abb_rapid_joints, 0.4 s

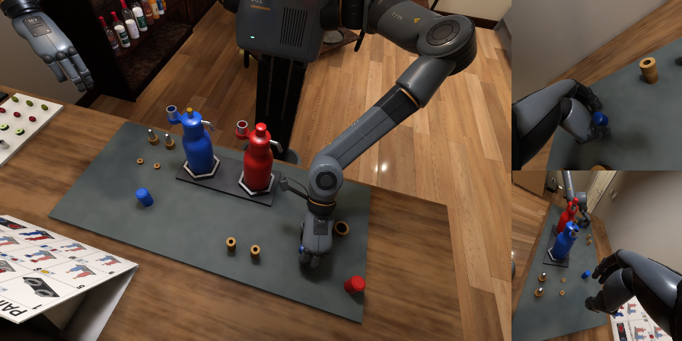R joints 118 102 -109 97 138 -69 -49, 532 -381 307, 1 0 -100, 51 86 0, 38, tips 16 19 124, 26 73 124, 6 73 125, -13 40 67. L joints 92 59 -121 96 47 -41 102, 672 238 38, 0 0 -100, -96 -27 0, 37, tips 17 -20 123, 26 -73 124, 6 -73 124, -13 -41 67. Torso joints 720. Base. Camera 910 147 704, -54 -13 -83, -28 96 4
T_ROB_R: MoveAbsJ [117.5,102.1,-108.5,97.2,137.5,-68.6,-49.3], vmax, fine, tool0;
T_ROB_R: g_MoveTo 37.5;
T_ROB_R: Set_thumb [16.5,19.4,123.8];
T_ROB_R: Set_index [26.0,73.5,124.3];
T_ROB_R: Set_middle [5.6,73.4,124.6];
T_ROB_R: Set_ring [-13.1,40.5,66.7];
T_ROB_L: MoveAbsJ [91.6,59.4,-121.4,96.4,47.2,-40.6,102.3], vmax, fine, tool0;
T_ROB_L: g_MoveTo 36.8;
T_ROB_L: Set_thumb [17.0,-20.0,123.5];
T_ROB_L: Set_index [25.9,-73.3,124.5];
T_ROB_L: Set_middle [5.6,-73.4,124.4];
T_ROB_L: Set_ring [-13.1,-40.6,66.9];
Set_torso [719.7];
Set_base [0.0,0.0,0.0];

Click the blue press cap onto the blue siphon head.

T_ROB_R: g_MoveTo 37.0;
T_ROB_R: Set_thumb [16.6,19.7,123.0];
T_ROB_R: Set_index [26.2,73.5,124.2];
T_ROB_R: Set_middle [5.6,74.1,123.9];
T_ROB_R: Set_ring [-13.3,40.5,66.2];
T_ROB_L: g_MoveTo 22.0;
T_ROB_L: Set_thumb [17.1,-27.9,123.5];
T_ROB_L: Set_index [25.6,-66.1,124.5];
T_ROB_L: Set_middle [5.6,-64.3,124.5];
T_ROB_L: Set_ring [-13.1,-40.5,67.3];
